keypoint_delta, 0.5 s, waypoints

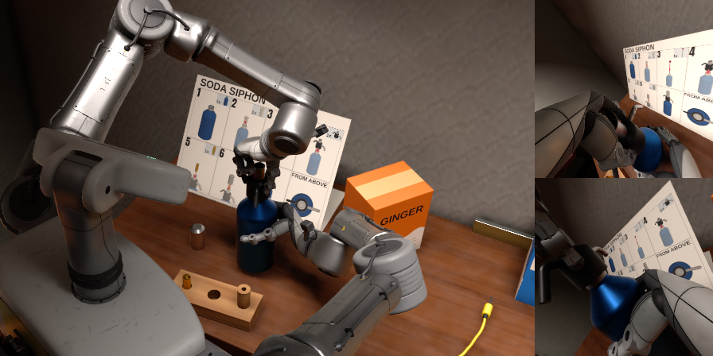R -7 1087 1150, -95 26 16, 17 0 99, 77, tips 10 -1 133, 25 94 136, 8 91 137, -10 96 132. L 10 966 1144, 0 100 0, 67 0 -74, 44, tips 14 -21 134, 26 -82 135, 6 -80 135, -11 -47 60. Base. Camera 1212, 2 64 77, 100 -3 0

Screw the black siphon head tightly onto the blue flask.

R500498500502502514497501484t491531498i499481500m499475494r500494500 L499499500439500500558501498t501470492i499517497m500515496r500500500 B500500500
